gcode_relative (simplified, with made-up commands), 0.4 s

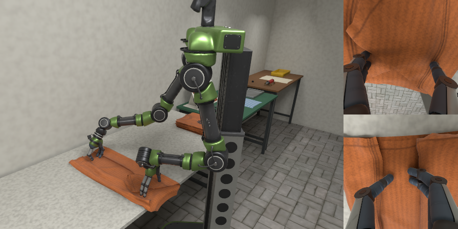R 662 -160 820, 14 -11 -98, -55 -84 1, 31, tips 0 -24 146, 12 23 147, -12 25 147. L 271 107 818, 3 -2 -100, -51 -86 0, 126, tips 0 74 145, 12 -73 146, -12 -73 147. Base. Camera 153 1216 1670, 2 -93 -36, -100 -4 3

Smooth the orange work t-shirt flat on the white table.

T1 G91 G1 X-5.8 Y3.8 Z0.7 A0.0 B0.0 C0.0 S32.6
T1 M100 (middle) 0.0 -1.5 -0.4
T2 G91 G1 X-6.1 Y4.4 Z-0.1
T2 M100 (thumb) 0.0 1.5 0.0
